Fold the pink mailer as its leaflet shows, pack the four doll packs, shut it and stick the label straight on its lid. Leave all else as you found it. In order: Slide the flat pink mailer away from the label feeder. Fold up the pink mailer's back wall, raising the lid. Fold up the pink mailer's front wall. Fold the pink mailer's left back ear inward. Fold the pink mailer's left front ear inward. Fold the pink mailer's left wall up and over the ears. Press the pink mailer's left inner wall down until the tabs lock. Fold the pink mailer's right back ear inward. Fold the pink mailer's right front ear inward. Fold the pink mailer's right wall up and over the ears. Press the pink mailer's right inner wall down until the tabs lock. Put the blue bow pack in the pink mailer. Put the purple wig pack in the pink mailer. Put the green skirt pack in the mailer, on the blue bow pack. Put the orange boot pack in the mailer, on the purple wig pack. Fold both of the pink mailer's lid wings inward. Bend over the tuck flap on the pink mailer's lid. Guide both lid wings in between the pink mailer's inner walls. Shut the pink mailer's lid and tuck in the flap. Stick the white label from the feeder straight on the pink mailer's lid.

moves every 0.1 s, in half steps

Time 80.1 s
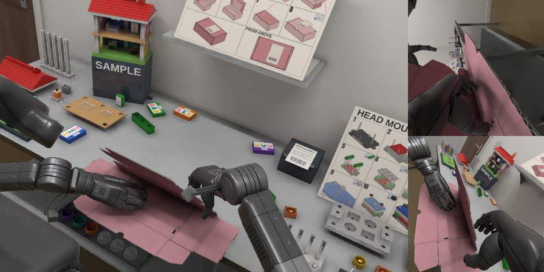C536 R520663411494599514462485591059t515509624i521583625m504584626r488585622l472587609e565644314 L473696438540560570412503548074t515498625i521409625m504409626r488408622l472407608e358683423

R545450583492526498500 L497516501495500511500
R554460596490528498500e489476592 L501514503483498516500
R559474599493528497500i499500500e485476588 L503512504471498524500
R563492587495526497500i499500500e484484570 L504510506465500528500
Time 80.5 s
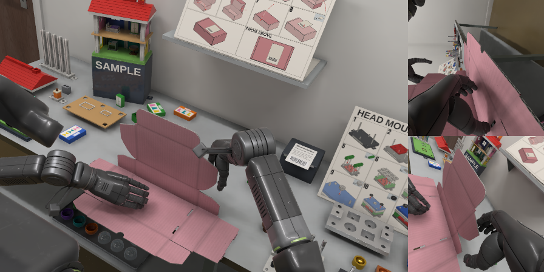C536 R531657429497600509479491597059t515509624i521584625m504584626r488585622l472587609e563640331 L473696438535570562412503547074t515498625i521409625m504409626r488408622l472407608e360682425

R565504564498522499500e488496543 L506508507462500528500
R569510526501514498500e497502505 L505508509462500528500
R566510492t500497500i501503500m500503500r500503500l500503500 L505508509462500528500i507497501
R546512464506500501500t500495500i501505500m500505500r500505500l501502500 L503508508462502528500i506497501
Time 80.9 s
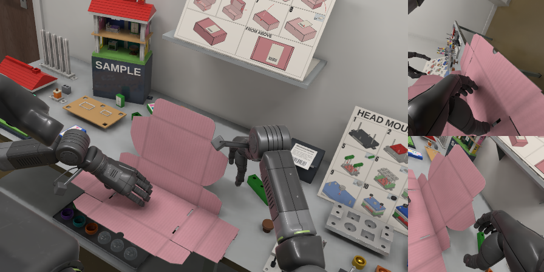C536 R542658434499600509487491599060t515509624i520585625m504584626r488585622l472587609e562640335 L473695440526585545411503546074t515498625i523409625m504409626r488408622l472407608e367676431

R513520453512496503500 L503508508463502527500
R476538442522494506500l500502499 L505508509463502527500i504497500
R446554432531490508500 L505508509463500527500
R428564415541488511500 L506512507463500527500i503497500
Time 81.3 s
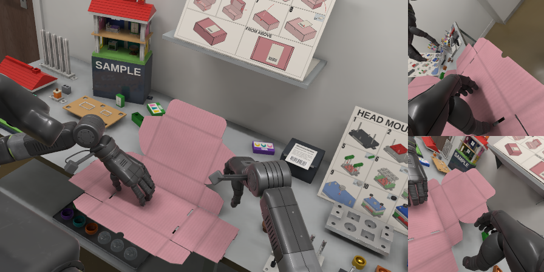C536 R538667422494597525483475595069t515505624i521589625m504589626r488589622l473588609e564645318 L474696441512597519411502546074t515498625i524409626m504409626r488408622l472407608e374672435

R423564401547486513500 L506516507463502527500
R426558385549484514500 L505516509464502525500t500499500
R430552381546484515500 L504516511466502524500t500496500i498499499
R435544389542486513500 L503514508479502517500t500490501i496503500m500502500
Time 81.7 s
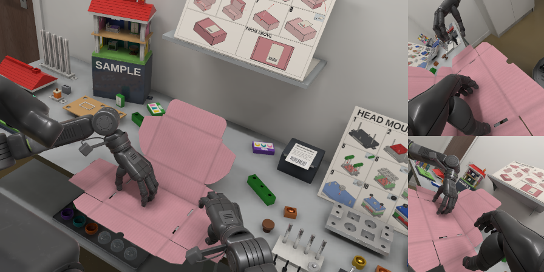C536 R524677401482583552478445580069t515505624i521589625m504589626r488589622l473588610e561643286 L475696442499600496412501547075t515499624i524408626m505410624r488408622l472407608e384670437

R438542406539488512500 Lt500484500i496507500m500503500
R434544429535490510500 Lt500486500i498507500
R426548451531490510500 L496514500498500504500t500491500i499503500m499501501
R416552482529490509500 L497514501t500496500i500499500
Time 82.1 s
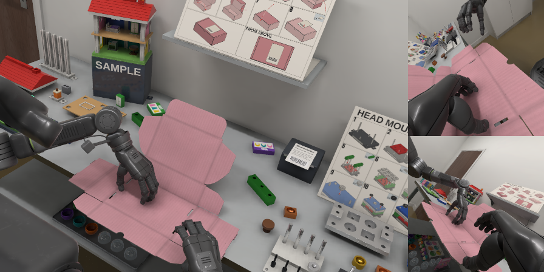C536 R513684389474569567478428566069t515505624i521589625m504589626r488589622l473588610e558636277 L475696442498600495412500547067t515493624i521414626m505409624r488408622l472407608e386669437

R404558510529490509500 Lt500499500i500497500m499501501
R402562538525492508500 Lt500500501
R407562560522494506500 Lt500501500i500498500
R431550571516494503500 Lt500501500i500498500
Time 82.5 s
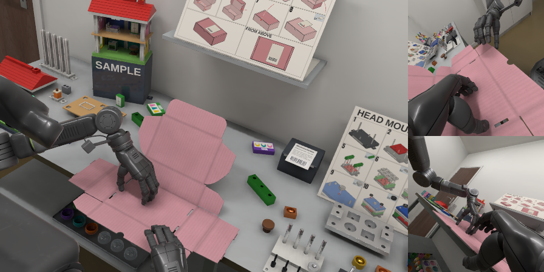C536 R493696396466554577479416549069t515505624i521589625m504589626r488589622l473588610e557660287 L475696442498600495412500547069t515494625i521411626m505410624r488408622l472407608e386669437

R459534571510496502500e482584567 Lt500501500m499499501
R483516554e491542547 Lt500501500
Lt500502500
R498502508
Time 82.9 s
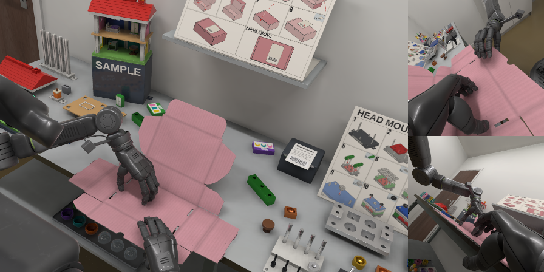C536 R489699405464551578479414546069t515505624i521589625m504589626r488589622l473588610e554671297 L475696442498600495412500547069t515494624i521410626m505410624r488408622l472407608e386669437

hold
Li500499500
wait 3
Re491512487
Re483522481
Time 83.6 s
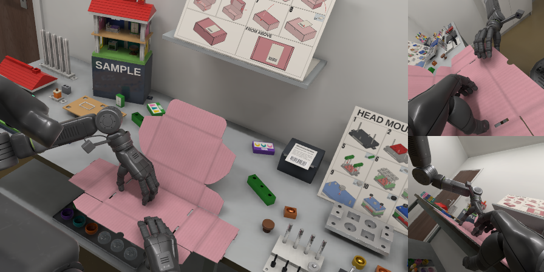C536 R489699405464551578479414547069t515505624i521589625m504589626r488589622l473588610e554672296 L475696442498600495412500547070t515494624i521409626m505410624r488408622l472407608e386669437

Re480526477
R500496500e481522480
R496474500493498497500e484514477
R490452502484494492500e481516475
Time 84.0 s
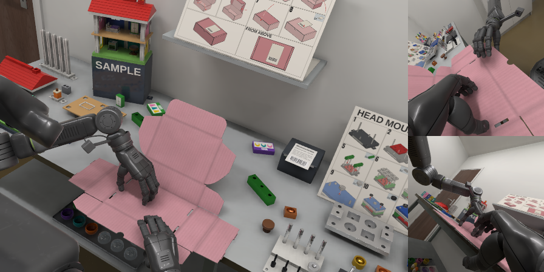C536 R489697405464554576477416549069t515505624i521589625m504589626r488589622l473588610e550676292 L475696442498600495412500547070t515494624i521409626m504410624r488408622l472407608e386669437

R487440505473486487500e470534484
R489446510468480483500e468546507
R496448522465490481500e467560542
R506444538463506480500e468562582
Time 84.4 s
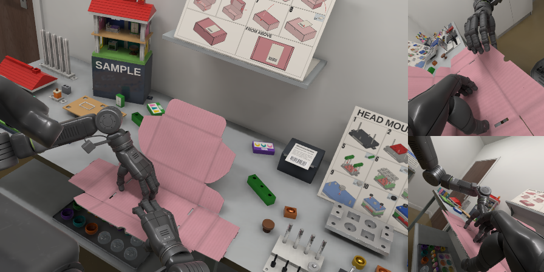C536 R487689406464570562465428560074t516500624i521589625m504589626r488589622l473588610e544684293 L475696442498600495412500547070t515494624i521409626m504410624r488408622l472407608e386669437

R517448552459522478500t498506501e472556615
R525458563458530480500e484530641
R529474565458538482500t497508501
R531488566459546485500t497509501
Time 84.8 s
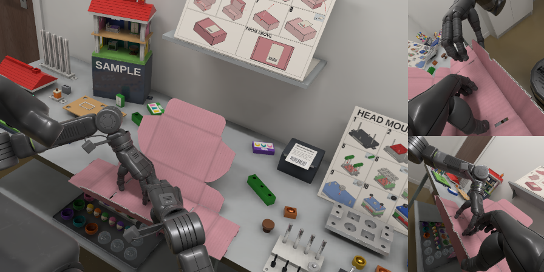C536 R493682417485589542473455585074t517500624i521589625m504589626r488589622l473588610e540692317 L476696442498600495411500547070t516494624i521409626m503410624r488408622l472407608e386669437

R532498559463548489500t497510500
R532506553470548493500t497510500
R530510543482542496500t497511500
R527514537492536498500t498511500
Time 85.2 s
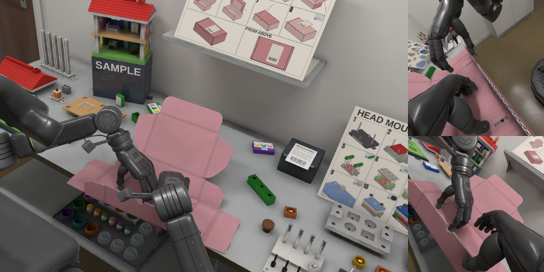C536 R499682426499596529500471596071t515503624i521589625m504589626r488589622l473588610e536691337 L475696443498600495411501546071t515495624i521409626m502410624r488408622l472407608e386669438

R519514525496524498500t498510500
hold
hold
hold
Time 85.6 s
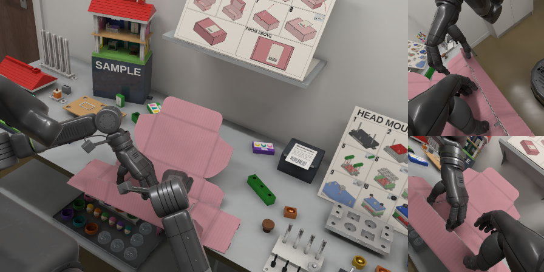C536 R501683428501596528508472596067t514506624i521589625m504589626r488589622l473588610e533691340 L475696442498600495411501546071t515495624i521409626m503410624r488408622l472407608e386669437

Rt499505500
R496506503497502501500t499503501i500502500m500502500r500502500l499505498
R486510502484512506500t499496501i500508500m500508500r500508500l499510496
R474516503471522510500t499494501
R465520503462528515500t500493500l500507497
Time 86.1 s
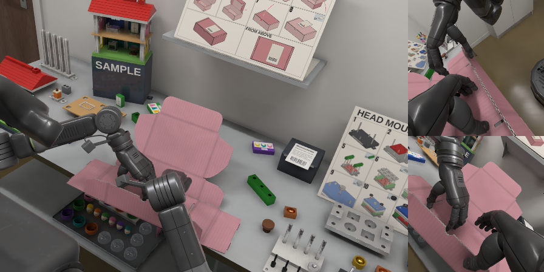C536 R499685428499598519517482597080t512501625i521596626m504595626r488596622l473593608e530691345 L475696442498600495411501546071t515496624i521409626m503410624r488408622l472407608e386669437

R463522503461528517500t502497500l499505498
R462520500461528517500e474474563
R467522500463526513500e495464553
R480528500476518509500t502501501e512470526
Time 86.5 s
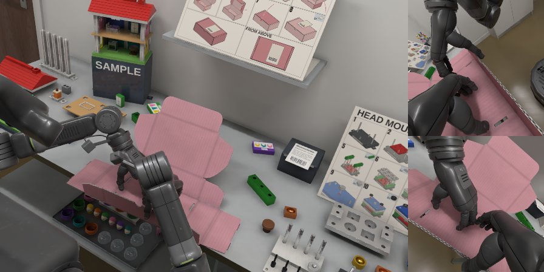C536 R493688427491600497534506594085t513496624i521597625m504597626r488597622l472597606e525686357 L475696442498600495411501547071t515496624i521409626m503410624r488408622l472407608e386669438

R492534498489508504500t502501501e512492499 L495510497m501499501
R499532497495502502500t503502501 L495492497t500503500i500498499m501497501r500498500l500498499
R499526497495500502500 L492474498t500506500i500496500m501495501r500496500l500496498
R499522497495498502500t501504500 L484460506496498503500t500507500i500494500m501494501r500495500l500495498
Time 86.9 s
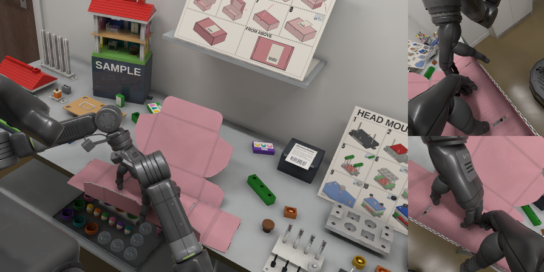C536 R491694427487599489539516591087t516495625i521597625m504597625r488597622l472597606e526686357 L475695442497600495412500547075t515498624i521408625m504407625r488407622l473407608e386668438

R496518494495498502500t501504500 L471452519497492501500r500496500
Rt500505501i500497500m500498500r500495500l500496502 L445454545496480500500
R498518495t499510502i499494501m500496501r500494500 L427452565494468499500
Rt499509502 L419458577488450501500
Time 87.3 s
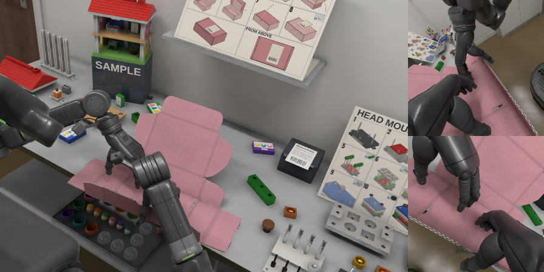C536 R491694427487599489539516591084t516497625i521595626m504598624r488595622l472596607e526686357 L467687448497600492408501539085t515503624i521403626m504403625r487403622l472403606e378665439

Rt499506500r500497500l501497501 L425466573485434499500
Rt500501500i500500499r500498500 L441476563484424501500
Rt500498499 L452480555484422501500e431486487
Rr500498500l500499501 L445480565487432500500
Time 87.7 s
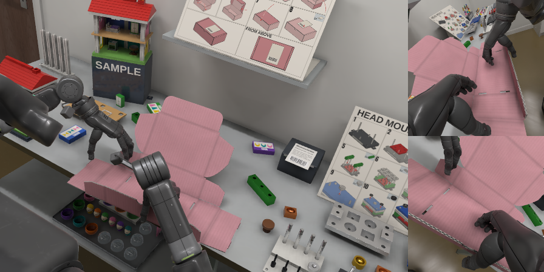C536 R491694427488599489539515591076t515503626i520591626m503597624r488590622l473592608e526686357 L454681461503598483400502496085t515503624i521403626m504403625r487403622l472402606e364662437

Rt500498499 L435482580489446499500
Rt500498500i500501501 L437490585493462501500
Ri500501500 L456502574495474502500
Rt500499500 L481516553497482501500
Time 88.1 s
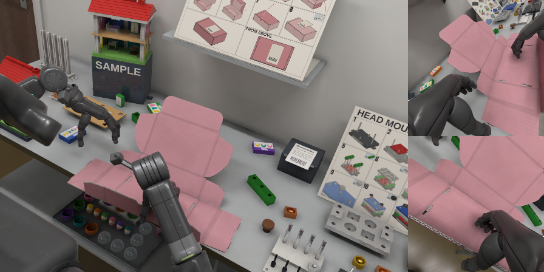C536 R491694427488599489539515591081t515498625i521593626m503596624r488589622l473589609e526686357 L442679477510597478408501461085t515503624i521403626m504403625r487403622l472402606e357659436

Ri500501500 L508528530498488499500
L534540507500492500500
L549548495
L556546485500498500500
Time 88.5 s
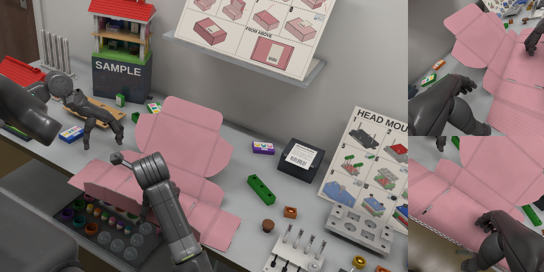C536 R491694427488599489539515591082t515498624i521594626m503596624r488589622l473589609e526686356 L445685481512597477411500455085t515503624i521403626m504403625r487403622l472402606e361662436

Rt499500500 L548538483500498500500
L531520486
L512508493
hold
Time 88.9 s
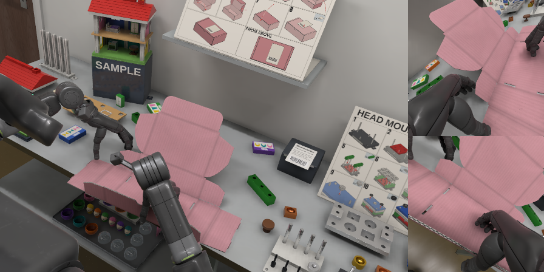C536 R491694427488599489539515591083t515497624i521594626m504596624r488589622l473589609e526686357 L453692479512597477411500454085t515503624i521403626m504403625r488403622l472402606e364665436

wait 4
L503498499
hold
hold
hold
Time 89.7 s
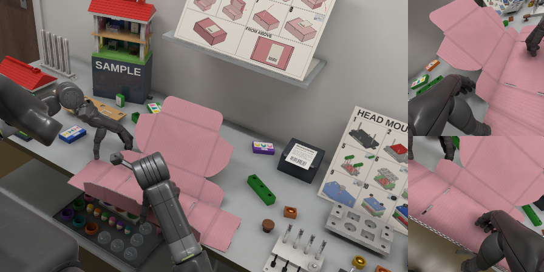C536 R491694427488599489539515591083t515497624i521594626m504596624r488589622l473589609e526686357 L453692479512597477411500454085t515503624i521403626m504403625r487403622l472402606e365665436

L490494475
L479486455
L476478442
L486472445i500501500
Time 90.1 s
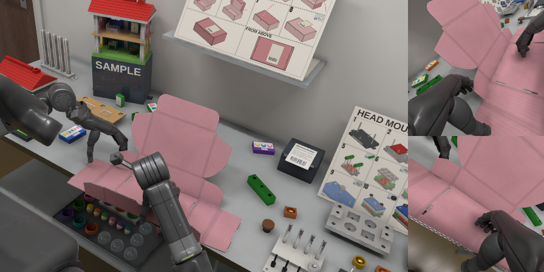C536 R491694427488599489539515591083t515497624i521594626m503596624r488589622l473589609e526686357 L450690473512597478411501454085t515503624i521402625m504403625r487403622l472402606e359665434

L502470445i500502500
L516470448
L528476449500496500500e504494506
L538482452500492500500i501500500
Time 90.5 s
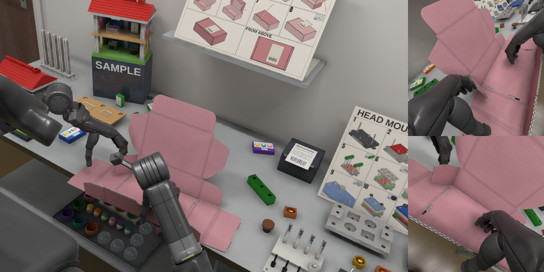C536 R491694427488599489539515591083t515497624i521594626m503596624r488589622l473589609e526686357 L453684462512597478412500452084t515503624i520404625m504403625r488403622l472402606e357664434

L547488458500488500500
L555494464500484500500i501499500
L560502471508478497500
L556508480513476495500i501499500
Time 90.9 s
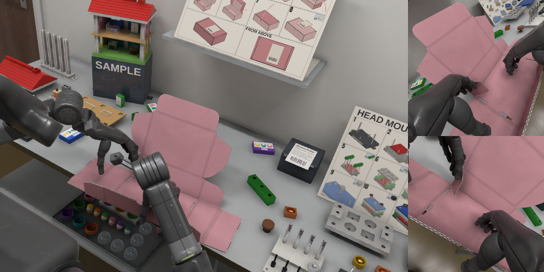C536 R491694427488599489539515591083t515497624i521594626m504596624r488589622l473589609e526686357 L462684456515597480417501444084t515503624i521404626m504403625r488403622l472402606e363666436

L513500500505494498500
L464490516494516499500i501499500
L431490514501520485500
L425502495514514465500i500499500
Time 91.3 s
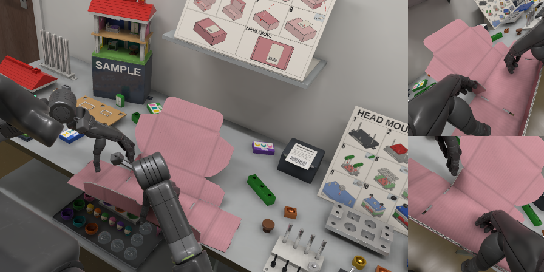C536 R491694427488599489539515591083t515497624i521594626m504596624r488589622l473589609e526686357 L457684457521596483416509447085t515503624i522403626m504403625r488403622l472402606e358665434

L426510474526506450500
L429508462529502448500
L438498444529502448500
L451490430526502450500
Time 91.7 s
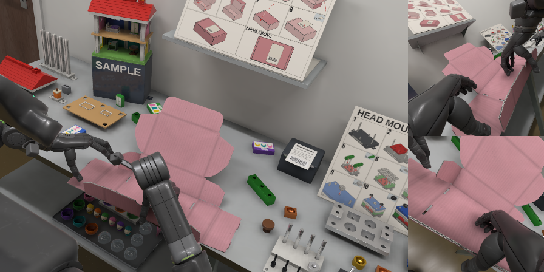C536 R491694427488599489539515591083t515497624i521594626m503596624r488589622l473589609e526686357 L446684452549587498423542453085t515503624i522403626m504403625r488403622l472402606e331664417

L478486425522502458500
L505490429517502468500
L536494446509502482500
L554496470
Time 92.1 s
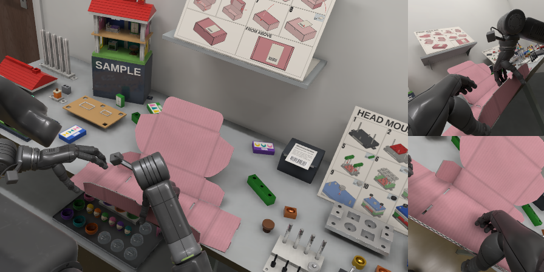C536 R491694427488599489539515591083t515497624i521594626m504597624r488589622l473589609e526686357 L447682439568573507434564460085t515503624i522403626m504403625r488403622l472402606e323667406

L552496507
L537496533500500500500
L531496552500498500500
L535494552496496498500
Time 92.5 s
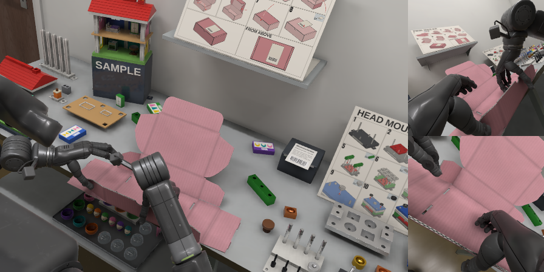C536 R491694427488599489539515591083t515497624i521594626m504596624r488589622l473589609e526686357 L455681445568573507435564460086t516504624i522403626m504403625r488403622l472402606e331674410

L546492544495490497500
Rt500501500 L553492534494484495500
L556494518494480493500
L557496505492480494500
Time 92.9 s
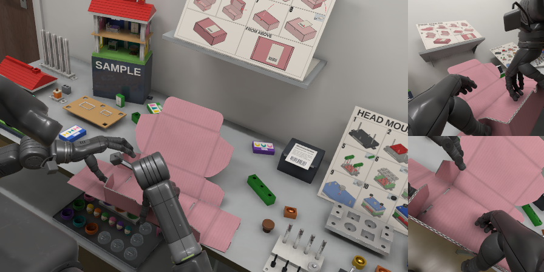C536 R491694427488599489539515591083t515497624i521594626m504596624r488589622l473589609e526686357 L465680451569571511442564450087t515505624i522403626m504403625r488403622l472402606e345686412

L553500492489482499500t499497500
L547502485486484507500
L542506478487486518500t500497501
L538508472487488527500
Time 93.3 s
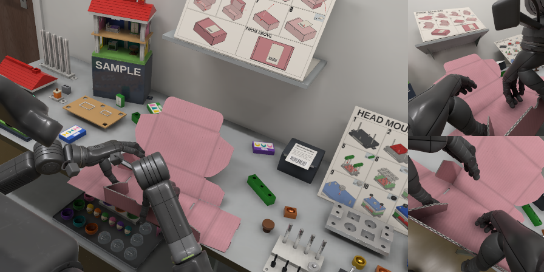C536 R491694427488599489539515591083t515497624i521594626m504596624r488589622l473589609e526686357 L472681449565575511444557440085t514503624i522403626m504403625r488403622l472402606e361696410

L530508470489488532500t501499501
L522508473493490530500
L513504482495494520500t502500500
hold
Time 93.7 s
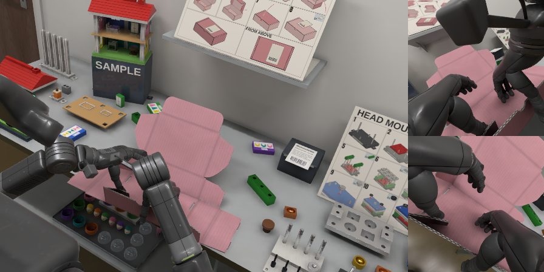C536 R491694427488599489539515591083t515497624i521594626m504596624r488589622l473589609e526686357 L476683444549587510439542433083t514501625i522403626m504403625r488403622l472402606e373697414

Lt503501500
hold
Lt502502499
hold
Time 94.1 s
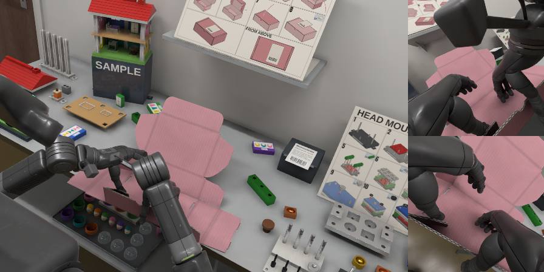C536 R491694427488599489539515591083t515496624i521594626m504596624r488589622l473589609e526686357 L476683444549587510438542433084t516502625i522403626m504403625r488403622l472402606e373697414

L487498505502508490500t501502499e473506483
L462494515504522473500e429510459
L441492527505534458500t500502500e386496455
L431490529500538458500t500506500i499497500m500496500r500496500l500497499e369460482
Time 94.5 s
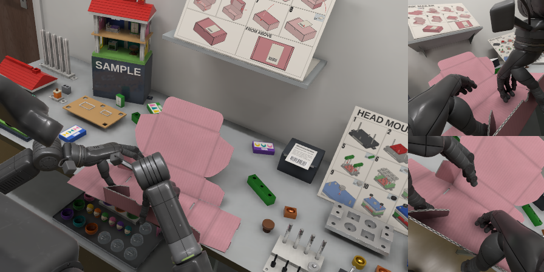C536 R491694427488599489539515591083t515496624i521594626m504596624r488589622l473589609e526686357 L471682446562579504437552442085t516503624i522403626m504403625r488403622l472402606e362697409

L433494524488536474500t500510498i499494499m500491500r500493500l500493496e388434513
L438498515476536491500t500508499i500494499m500491500r500493500e425440522
L440502505469536501500t499504499i500495499r500494500e466470511
L428504503463540503500e486492498
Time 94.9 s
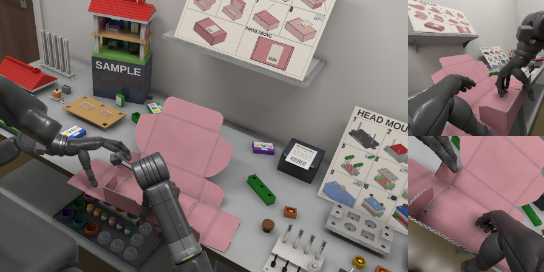C536 R491694427488599489539515591083t515496624i521594626m504596624r488589622l473589609e526686357 L457682448567570476429551452096t515513623i521395624m504394625r487394622l473398603e346687411

L412506503461538499500e486496491
L395510506467522486500e467506462
L391518506477498474500
L407532500494476462500
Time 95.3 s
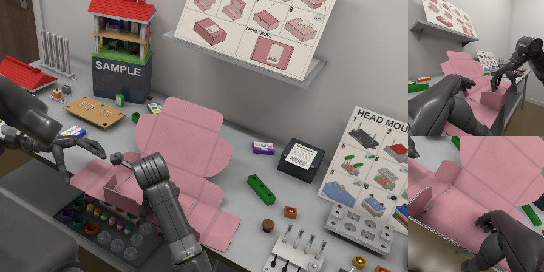C536 R491694427488599489539515591083t515496624i521594626m503596624r488589622l473589609e526686357 L437684449571556457430551449096t515512623i521395624m504394625r487393622l473398603e340689404

L427540494507462457500
L452548495518456462500
L471546504522456473500
L498534519518466486500
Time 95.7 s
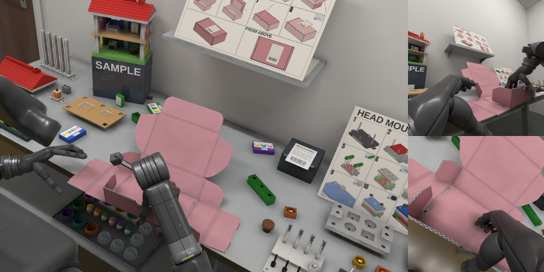C536 R491694427488599489539515591083t515496624i521594626m504596624r488589622l473589609e526686357 L429692451591540486460570441096t515512623i521395624m504394625r487393622l473398603e343702378

L519520531511478496500
L529506541
L529500541502496501500
L520498527
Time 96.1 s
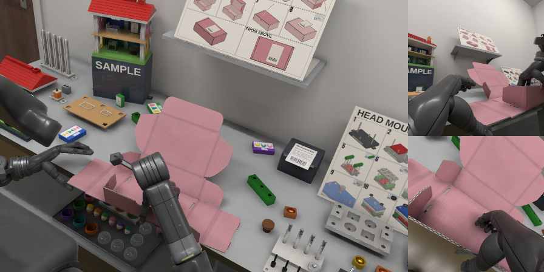C536 R491694427488599489539515591083t515496624i521594626m504596624r488589622l473589609e526686357 L433693458591540493464572441096t515512623i521395624m504394625r487393622l473398603e350705379

hold
hold
hold
L505476503495504502500t501500500
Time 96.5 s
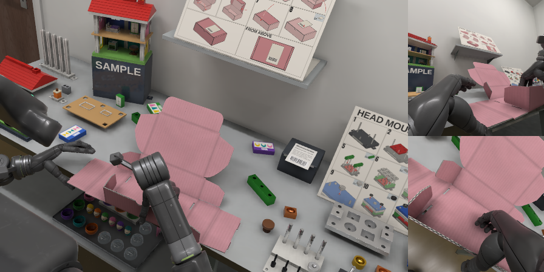C536 R491694427488599489539515591083t515496624i521594626m504596624r488589622l473589609e526686357 L434693459591540494464572441096t515512623i521395624m504394625r487393622l473398603e350705380

L509454509489508504500
L515440511484512506500
L521448512477516507500e469456570
L538462522469516510500
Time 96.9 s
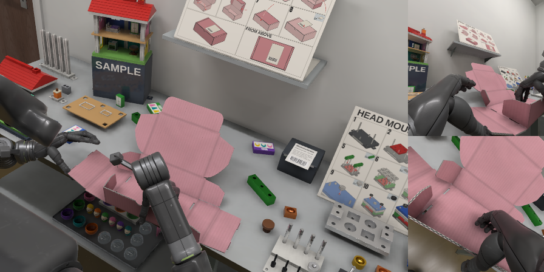C536 R491694427488599489539515591083t515496624i521594626m504596624r488589622l473589609e526686357 L436684461589541483458565437096t515514622i521395624m504394625r487393622l473398603e345699390

L551478537460512514500t500498501
L556492546459508516500
L555500548459504516500t500497501
L558510550457498515500t500497501
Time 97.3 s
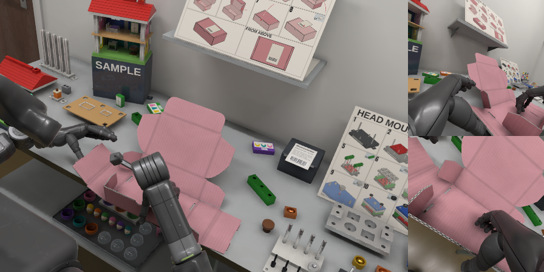C536 R491694427488599489539515591083t515496624i521594626m503596624r488589622l473589609e526686356 L447682469583542464447539424096t515513623i521395624m504394625r487393622l473397603e347691408

L562516552458494513500
L563518550461492512500t501497501
R501516494493496506500 L561516544464494511500
R503516493491486505500 L559512535469498510500
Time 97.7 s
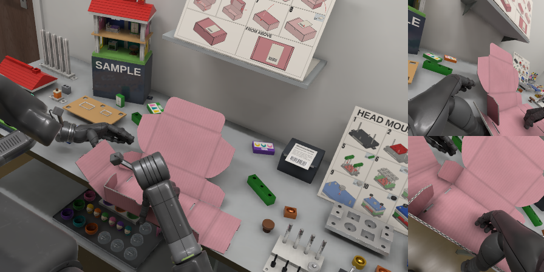C536 R491694427488599489538515591083t515496624i521594626m503596624r488589622l473589609e526686356 L458686478581538455448513416096t514513623i521395624m504394625r487393622l473397603e357686419

R508518493491472505500 L555506524474506508500t503497501
R512518493492464503500 L546496502478514505500
R514518489494462504500 L534490479479520503500t503496501
R514518489494462504500 L527488462479522503500t503496501
